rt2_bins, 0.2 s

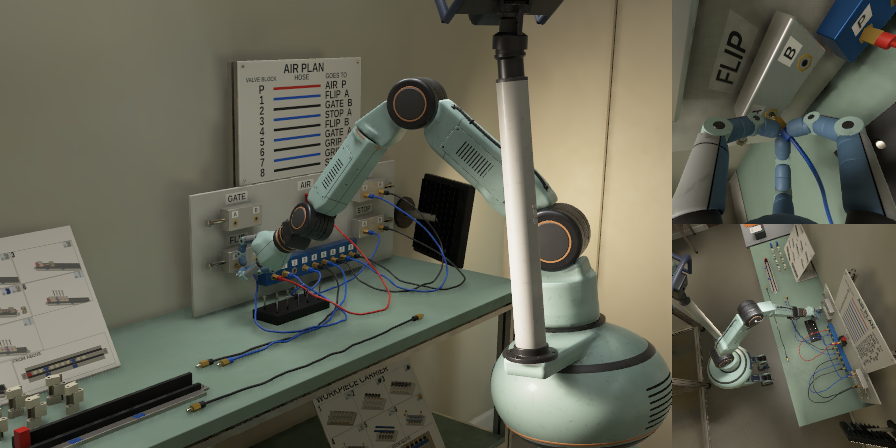R 676 155 110, 83 3 -56, -56 -3 -83, 9, tips 0 -12 131, 11 6 132, -12 5 132. Base. Camera -790 1548 659, 63 -74 -21, -76 -65 1

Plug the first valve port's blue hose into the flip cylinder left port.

0 131 128 130 128 128 128 255 128 130 126 130 127 129 126 127 129 128 128 128
